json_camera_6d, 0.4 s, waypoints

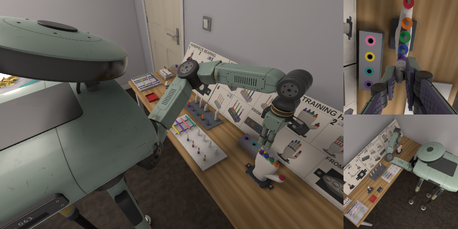R 355 101 628, 7 74 67, -80 44 -41, 13. Base. Camera 723, -7 -74 -67
{"arm": {"position": [0.355, 0.101, 0.628], "rotation": [0.593, 0.506, -0.627, -0.802, 0.438, -0.406], "gripper": 0.013}, "base": [0.000, 0.000, 0.000]}

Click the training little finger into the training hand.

{"arm": {"position": [0.356, 0.113, 0.638], "rotation": [0.591, 0.507, -0.627, -0.804, 0.437, -0.404], "gripper": 0.008}, "base": [0.000, 0.000, 0.000]}
